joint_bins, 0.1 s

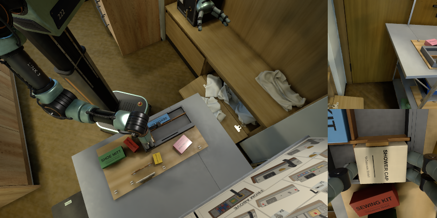R joints 5 15 92 15 -97 47, 446 -322 60, 0 0 -100, 68 -73 0, 56, tips 0 -37 145, 12 36 147, -12 36 146. L joints 21 28 67 103 -67 8, 636 269 257, 55 -81 -20, -82 -57 6, 126, tips 0 75 145, 12 -74 147, -12 -74 147. Torso joints 890. Base. Camera 602 -469 830, -14 38 -91, 96 26 -4

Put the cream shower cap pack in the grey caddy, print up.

128 128 128 128 128 128 127 128 126 128 128 129 128 128 129 128 128 128 128 128 128 128 255 128 128 128 128 128 128 128 128 128 128 128 128 128
